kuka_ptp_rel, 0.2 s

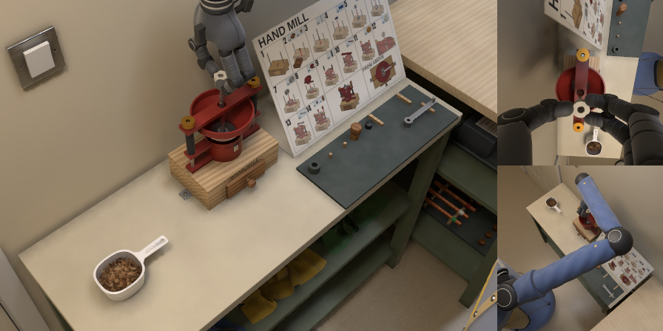R joints 116 34 -118 104 -72 17 -8, 768 -194 280, 0 -1 -100, -97 26 -1, 15, tips 0 -21 158, 15 16 160, -15 17 160. Torso joints 710. Base. Camera 243 515 1095, 34 -53 -78, -84 -55 0

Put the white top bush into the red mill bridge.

PTP_REL {A1 -0.96, A2 0.05, A3 -0.16, A4 -0.14, A5 0.49, A6 -0.89, A7 -0.08}
GRIP(0.4)
